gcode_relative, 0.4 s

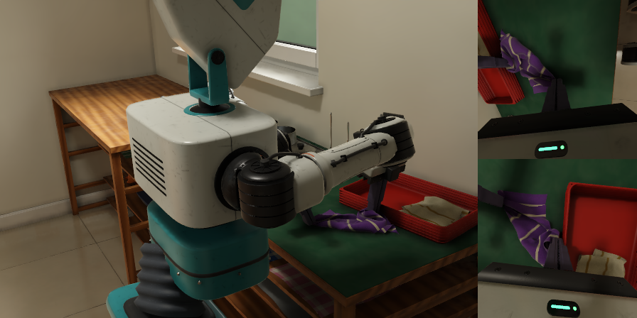R 564 71 32, 0 21 -98, 100 9 2, 2. L 401 138 26, 41 0 -91, -91 0 -41, 1. Base. Camera -364 -935 702, 44 83 -35, 87 -48 -5

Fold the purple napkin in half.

T1 G91 G1 X-4.2 Y-5.0 Z1.5 A-0.2 B0.1 C-0.3 S0.7
T2 G91 G1 X0.6 Y0.6 Z1.2 A0.3 B0.9 C0.0 S0.4
